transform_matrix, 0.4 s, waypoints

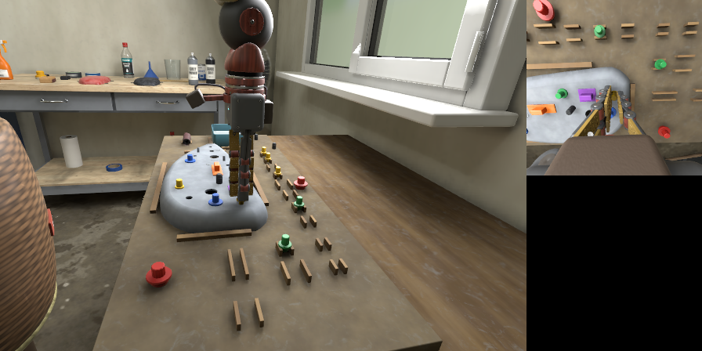R 504 -169 88, 0 1 -100, -39 -92 -1, 10. Base. Camera 236 -586 326, 56 73 -39, 81 -59 5
matrix: 0.920 -0.393 0.002 0.504 -0.393 -0.920 0.007 -0.169 -0.001 -0.007 -1.000 0.088; gripper: 0.010
base: 0.000 0.000 0.000

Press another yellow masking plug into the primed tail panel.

matrix: 0.919 -0.394 -0.002 0.499 -0.394 -0.919 0.003 -0.167 -0.004 -0.002 -1.000 0.066; gripper: 0.000
